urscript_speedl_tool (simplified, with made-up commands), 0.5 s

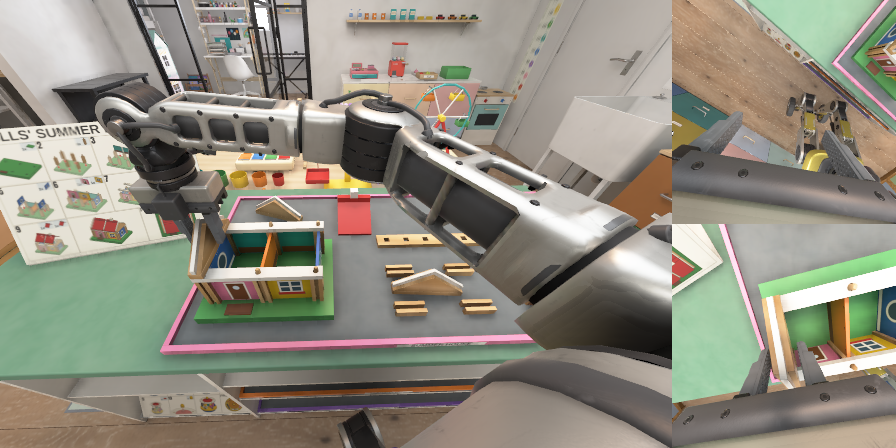R -237 293 293, 0 100 1, 100 0 3, 36. L -378 118 -37, 0 100 0, 91 0 42, 110. Base. Head -25 42. Camera 436, 0 67 74, 100 0 0

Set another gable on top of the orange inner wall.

right: speedl(in_tool([-0.001, 0.026, -0.122, 0.00, 0.00, 0.10]), a=5)
right: rq_move(148)
left: speedl(in_tool([0.000, 0.000, 0.000, 0.00, 0.00, 0.00]), a=5)
left: rq_move(0)
set_base([0.000, 0.000, 0.000])
set_head([0.00, 0.00])
